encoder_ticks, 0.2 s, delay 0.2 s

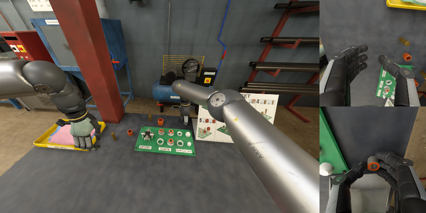R joints 100 -9 -141 35 -71 41 136, 696 -120 15, 0 -16 -99, 100 0 0, 23, tips 0 -20 145, 23 14 146, 0 21 147, -23 15 146. L joints 148 61 -132 133 -82 26 -26, 388 318 155, 0 0 -100, 100 1 0, 23, tips 0 21 145, 23 -19 146, 0 -19 146, -23 -19 146. Torso joints 651. Base. Head 6 37. Camera 142 11 559, 79 8 -61, 10 -100 0
3181,1948,443,2450,1239,2518,3591,23,0,-20,145,23,14,146,0,21,147,-23,15,146,3732,2745,549,3556,1118,2339,1751,23,0,21,145,23,-19,146,0,-19,146,-23,-19,146,651,0,0,2048,2112,2472

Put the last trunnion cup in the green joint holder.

3238,1964,508,2520,1191,2485,3604,8,0,-18,145,23,16,146,0,16,146,-23,18,146,3733,2745,549,3557,1118,2340,1752,23,0,21,145,23,-18,146,0,-19,146,-23,-19,146,651,0,0,2048,2112,2472
